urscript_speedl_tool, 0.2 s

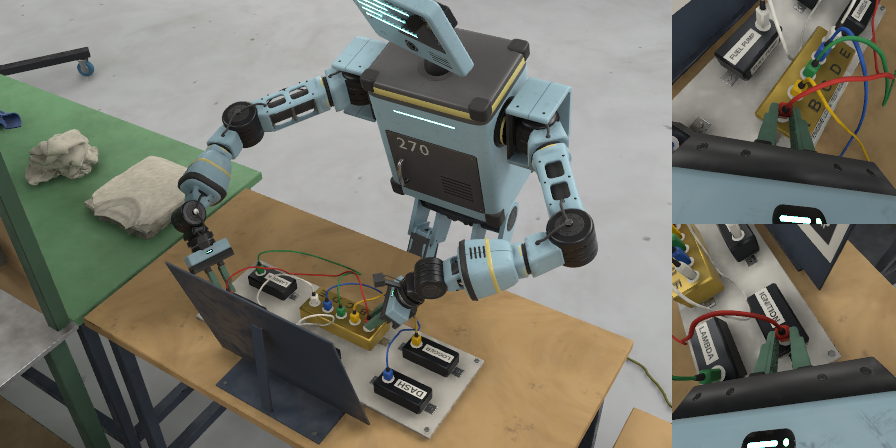R -376 1349 1425, 40 73 -55, -81 0 -59, 17. L -18 1343 1292, -64 75 15, 23 0 97, 17. Base. Camera 1419, -5 63 78, 100 8 0

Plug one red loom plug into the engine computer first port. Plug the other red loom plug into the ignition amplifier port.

speedl(in_tool([-0.014, 0.000, 0.016, 0.00, 0.00, 0.00]), a=5) # right
rq_move(255) # right
speedl(in_tool([-0.016, 0.000, 0.018, 0.00, 0.00, 0.00]), a=5) # left
rq_move(255) # left
set_base([0.000, 0.000, 0.00])
